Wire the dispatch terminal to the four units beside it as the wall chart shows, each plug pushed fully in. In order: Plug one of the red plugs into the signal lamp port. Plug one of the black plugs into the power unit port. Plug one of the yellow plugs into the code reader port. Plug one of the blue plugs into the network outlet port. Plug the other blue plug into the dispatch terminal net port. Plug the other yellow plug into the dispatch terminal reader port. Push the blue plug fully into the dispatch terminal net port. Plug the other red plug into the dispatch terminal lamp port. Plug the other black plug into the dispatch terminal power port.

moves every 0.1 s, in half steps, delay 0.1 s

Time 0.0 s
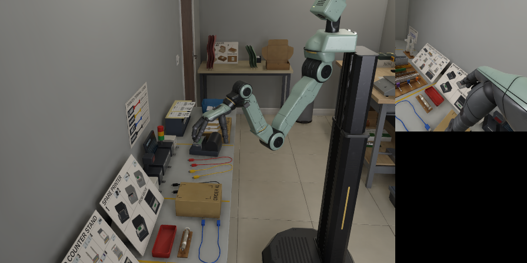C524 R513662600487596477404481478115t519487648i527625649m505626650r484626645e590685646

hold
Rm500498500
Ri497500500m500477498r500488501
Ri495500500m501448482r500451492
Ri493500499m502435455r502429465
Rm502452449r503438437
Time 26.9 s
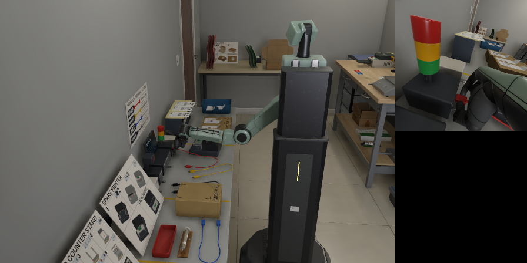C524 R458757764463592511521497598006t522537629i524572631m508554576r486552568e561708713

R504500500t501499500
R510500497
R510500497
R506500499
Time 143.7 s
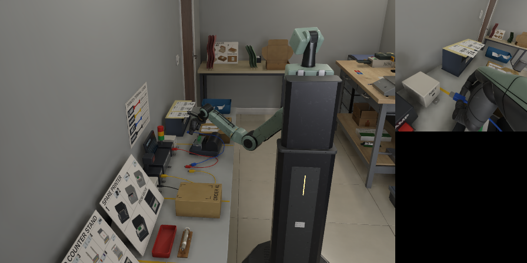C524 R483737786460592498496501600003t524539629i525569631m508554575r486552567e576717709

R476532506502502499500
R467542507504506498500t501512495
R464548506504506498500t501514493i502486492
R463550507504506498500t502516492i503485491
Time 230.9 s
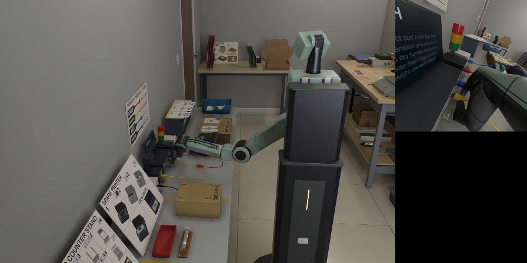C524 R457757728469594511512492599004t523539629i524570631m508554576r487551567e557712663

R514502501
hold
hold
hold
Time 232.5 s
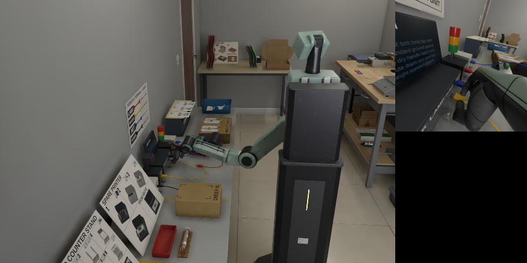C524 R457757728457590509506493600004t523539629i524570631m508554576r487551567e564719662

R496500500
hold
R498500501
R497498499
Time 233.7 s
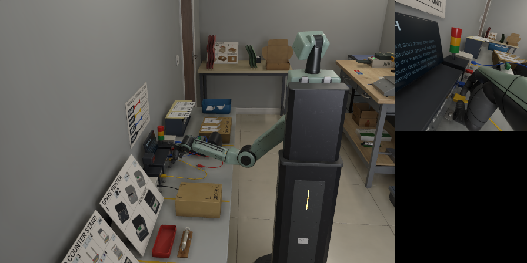C524 R456757728457590509506493600004t523539629i524570631m508554576r487551567e563718663

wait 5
R496500500
hold
hold
R488498500501502502500
R484498500501506502500
R482500501501504502500
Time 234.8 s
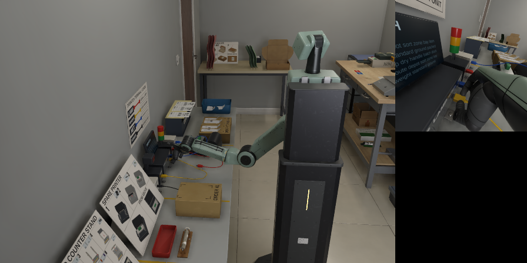C524 R455757728456589510507492599004t522539629i524570631m508554576r487551567e562717662

R484502500
R484500500
R484498500
R481500499t505521489i504480488
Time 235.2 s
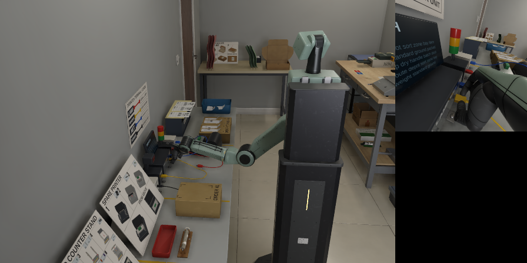C524 R455756729456589512509492599004t519539629i524570631m508554576r487551567e561716663

R483504498
R483502498
R481500499
R479500500
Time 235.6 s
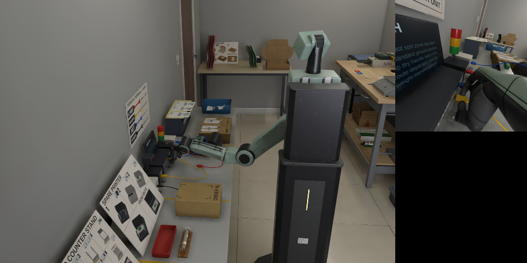C524 R454756729456589512510492599004t518539628i525570631m508554576r487551567e560715663

R477502499
hold
hold
R492504498
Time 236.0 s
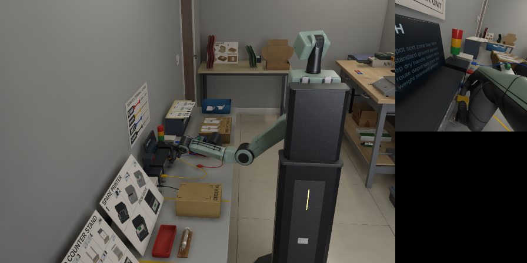C524 R453756729456589512510492599003t518540628i525570631m508554576r487551567e560715663

R496504497
R499504498
R501504497
R501504497
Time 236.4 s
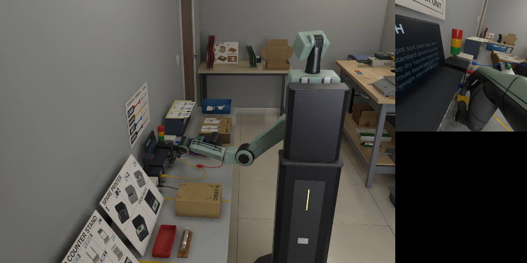C524 R453756729456589512509492599004t519540628i525571631m508554576r487551567e561716663

hold
hold
R493502499
R488500500
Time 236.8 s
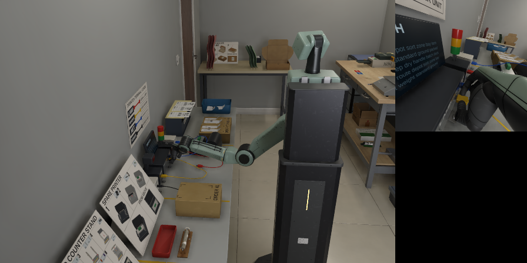C524 R453756728456589511509492599004t519539628i525571631m508554576r487551567e560715663

R486502499
R486504499
R486502499
R484500500
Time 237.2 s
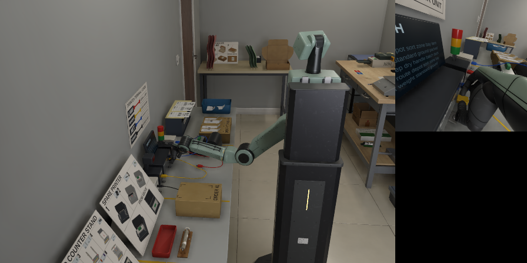C524 R453756729456589512509492599004t518540628i525570631m508554576r487551567e560715663

R484502500
R484504500
R484502500
R482500501
R481502499
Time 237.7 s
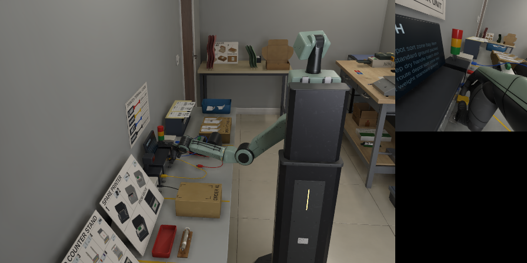C524 R453756729456589512510492599003t518540628i525570631m508554576r487551567e559714663

R479504500
hold
R482500501
R482502501
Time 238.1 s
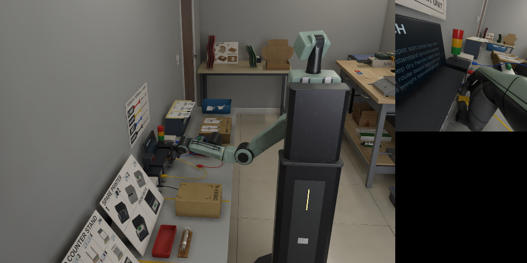C524 R452756729456589512509492599003t517540628i525570631m508554576r487551567e559714663

R482504501
R482504501
R479504500
hold
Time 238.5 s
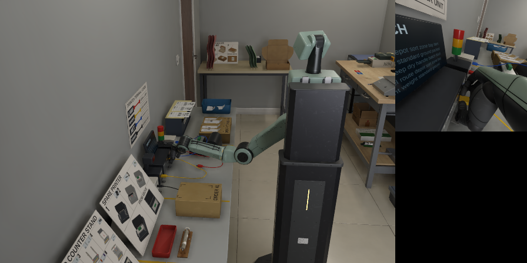C524 R452756729456589512509492599003t517540628i525570631m508554576r487551567e558713663

hold
R487504500
R493504499
R496504500
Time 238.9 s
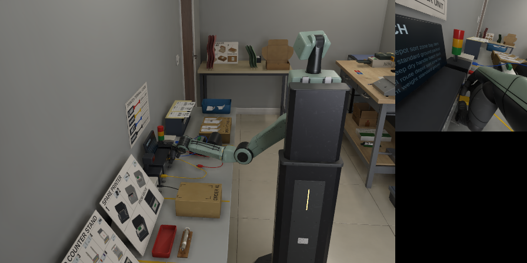C524 R452756729456589512509491599003t517540628i525570631m508554576r487551567e559714663

R497504499
R497504499
hold
hold
Rt503511495i501489494
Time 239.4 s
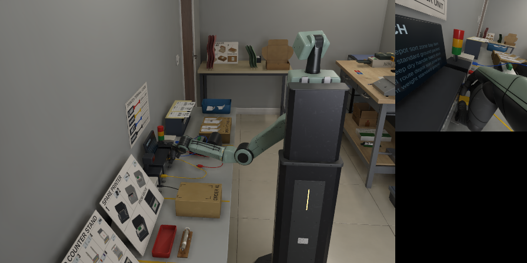C524 R452756729456589511509492599004t518540628i525570631m508554576r487551567e559714663

R496504497t500500499i500499500
Rt500499500i500501500
R501504497
R510504497t500499500i500501500
R519504497t500498500i500501500
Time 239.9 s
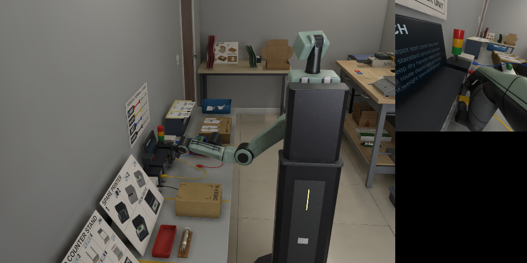C524 R452756728456589511509492599006t518538628i525572631m508554576r487551567e560715663

R517502498
hold
hold
hold
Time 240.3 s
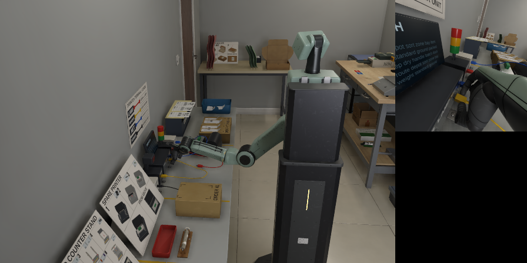C524 R455757728456589511509492599008t518536628i525573631m508554576r487551567e562717662

R502498499497510495500t500498500i500503500
R504498498494518489500i500504499
R504498498493518488500i500505499
R504500498495514487500
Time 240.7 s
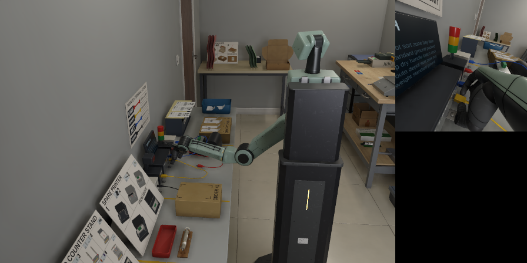C524 R455757728461591512517494598010t518535628i525574630m508554576r487551567e557712662

R504500498497508490500t500501500i499504501
R503500501498504496500
hold
Ri500501501
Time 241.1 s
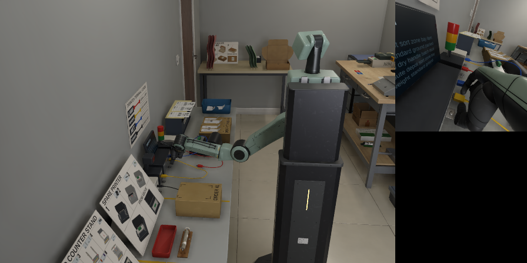C524 R456757727467593513522495597011t518535628i525577630m508554576r487551567e554709663

hold
Ri500501502
Rt505501500i499499500m500498514r500497513
Rt504504501i499495500
Ri500494499m500499511
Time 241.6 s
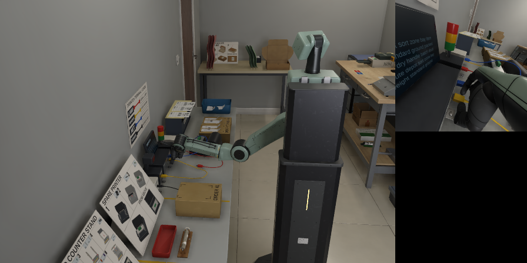C524 R456757727467593513522495597008t521536628i524575631m508552587r487548577e554709663

Ri500495500
Rt501498500i500499500
Rt501506496i501493496m500500498r500500498
Rt502514492i503486491m500500496r500500496
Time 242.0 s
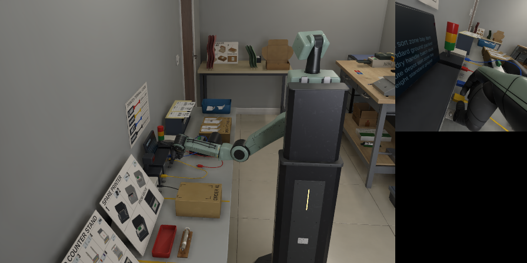C524 R456757727467593512522495597006t522537629i524572631m508552589r487548580e554709663

Rt503521489i504481488
Rt503519490m500500496r500500496
Rt503520490i504480489m500500496r500500497
Rm500500496r500500497
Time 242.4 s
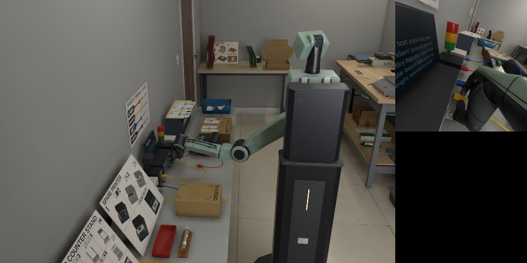C524 R456757727467593512522495597003t522539628i525571630m508552584r487548575e554709663

Rm500500496r500501497
Ri504480488m500500496r500501497
hold
R497498499m500500497r500501497
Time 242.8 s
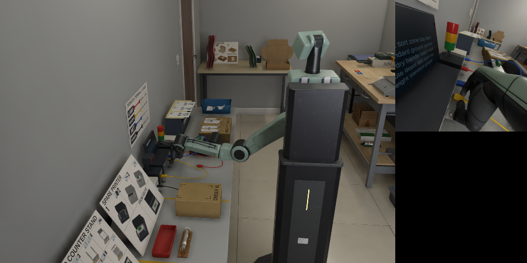C524 R456757727467593512522495597003t522539628i525571631m508552579r487549571e554709663

R493498499
R490496499m500501498r500501498
R489496497t503520489r500501498
R487498498
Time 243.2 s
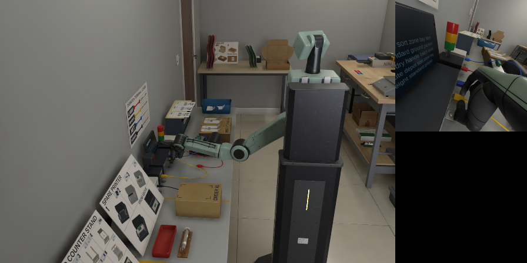C524 R456757728467594512522495597003t521540628i525571631m508553577r487550568e554708663

R487500498
R487498498
R488496500
R487498498
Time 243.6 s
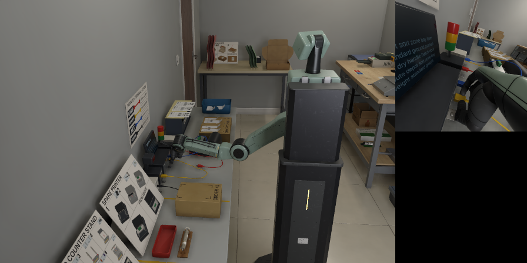C524 R455757728467593512522495597003t519540628i525571631m508553576r487551567e553708663

R487500498
R486498499
R486496499
R483498498
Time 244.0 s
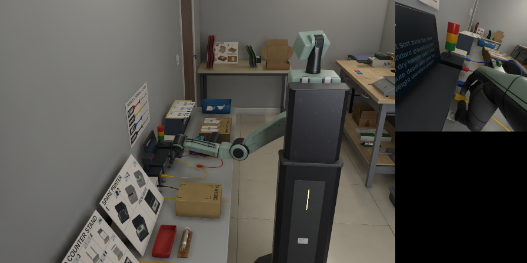C524 R455757728467593512522495597003t519540627i525571631m508553576r487551567e553707663

R483500498t507519491i503479487m500501499r500501500
hold
R487496498
R486498499
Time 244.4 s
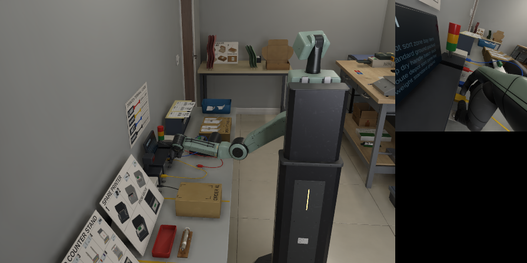C524 R454757728467593513522495597003t519540628i525571631m508554576r487552567e552706663

hold
R486500499
hold
R490500499
R495502498
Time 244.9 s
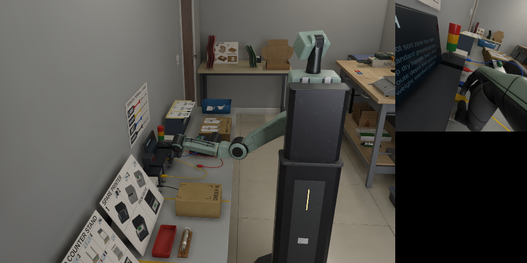C524 R454756728467593513522495597003t519540628i525571631m508554575r487552567e552706663

R499502498
R502502499
hold
hold
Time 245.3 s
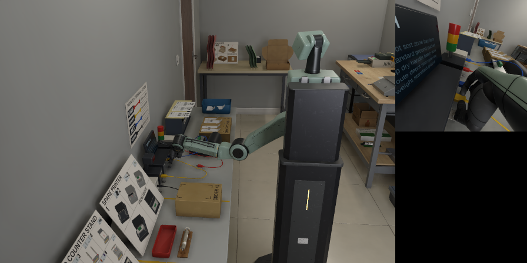C524 R454756728466593512522495597004t521540628i525571631m508554575r487552567e553707663

R499502498t505515493i502484490
R498502496t502505498i501494497
Rt500499500i501500500
Ri500501500
R503502496t500498500
R507502496i499501500
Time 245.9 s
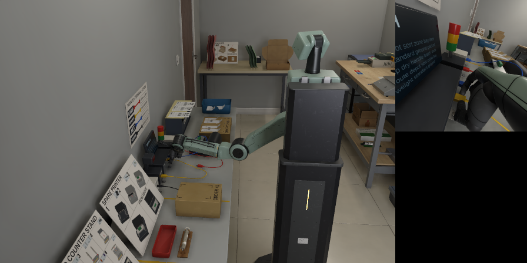C524 R454756727466593512522495597005t521539628i526573631m508554575r487552567e552707663

Rt500498500
Rt500499500
R500498500t500501500
Ri501499499
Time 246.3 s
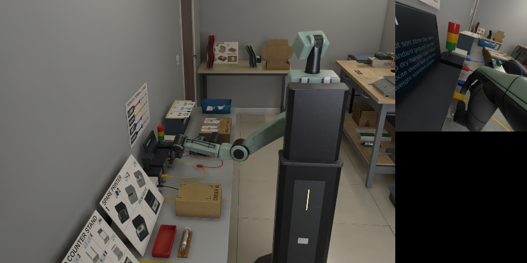C524 R455757727467593512522495597007t521538628i525574632m508554575r487552567e553708663

hold
hold
R504478500
R509462504496500502500
R518472524484500504500m500500501r500500501
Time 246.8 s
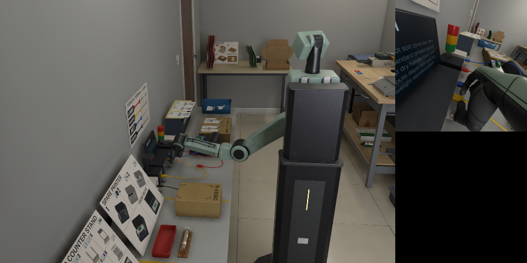C524 R456752727466593511522496598006t521539628i526574631m508554575r487552567e554709663

R523492547471500505500t501500501i499501500m500499506r500498505
R523502556464500506500i498501500m500499507r500497508
R522504552467500507500m500500507r500497508
R515512533478500505500t501500500m500500507r500499506
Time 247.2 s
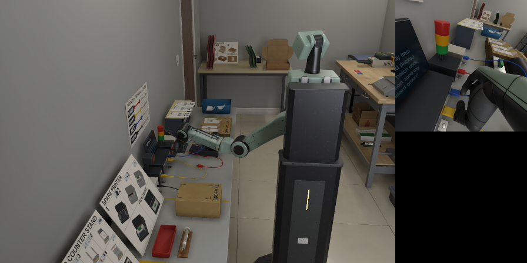C524 R460752737462592490522520596006t521539629i524574631m508553582r487549575e556706674

R509520513490500503500m500500506r500500505
R505524504m500499505r500500503
R501524502500500500500m500500502
R500516500m500500502
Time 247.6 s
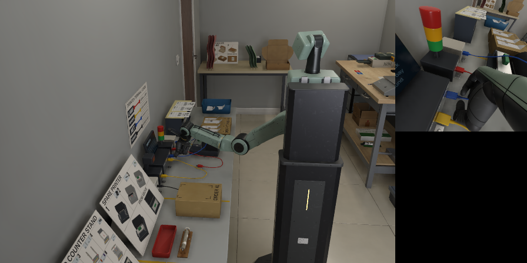C524 R461757739461591486521524595006t522539629i524574631m508553589r487549579e557706676

Rm500500501
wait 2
Rt500501500i500498500
Rt500504500i500495500
R500500500
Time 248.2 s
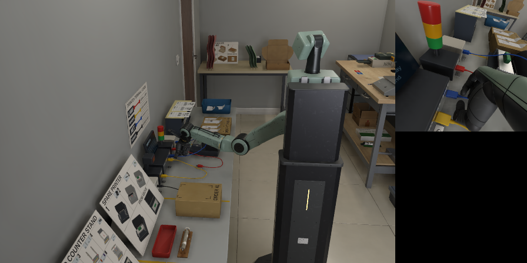C524 R462758739461591486521524595005t522539628i524574631m508553589r487549579e557706676

Rt500504500i501496500
Rt500503500
Rt500500499i500497498
Rt501504498i501493497m500500497r500500497
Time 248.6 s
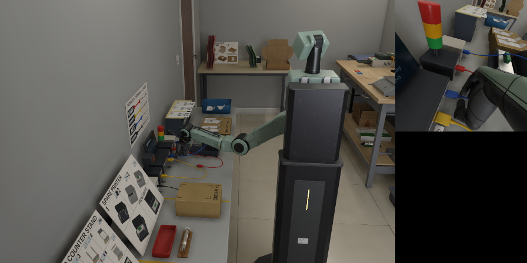C524 R462758739461591486521524595000t522544629i525569631m508553589r487549579e557706676

Rt501508496i502490495m500500496r500500496
Rt501507497
Rt499499502i499503502m500500502r500500503
Ri498504502m500500504
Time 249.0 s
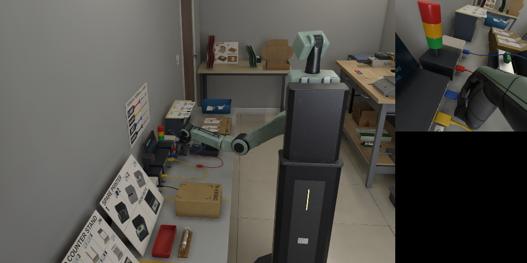C524 R462758739461591486521524595000t523546627i526565629m508553586r487549576e557706676

Ri498505502
Rt500499501
Ri500500499
R496500500
